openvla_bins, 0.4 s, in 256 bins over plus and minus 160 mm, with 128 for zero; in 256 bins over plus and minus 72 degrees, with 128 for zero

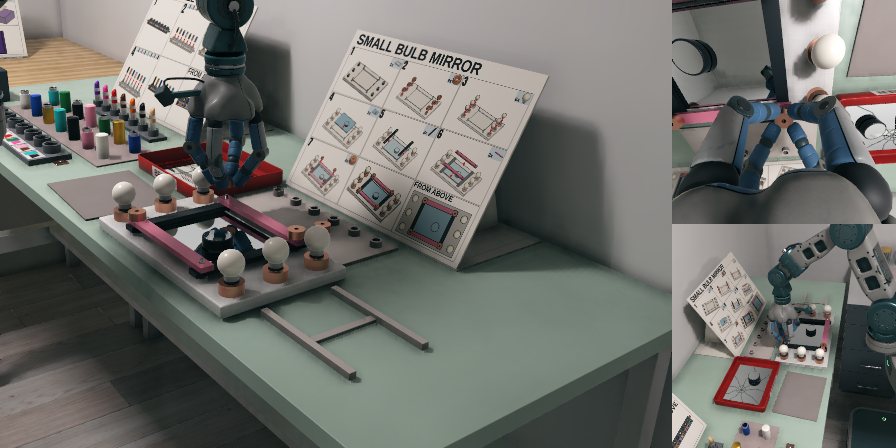R -170 -76 1270, -4 92 38, 21 -37 91, 20, tips 0 -20 157, 19 0 157, 0 20 157, -20 0 157. Camera 501, 4 -92 -38

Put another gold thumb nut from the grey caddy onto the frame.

128 132 130 128 127 128 8 128 128 128 128 128 128 128 128 128 128 128 128
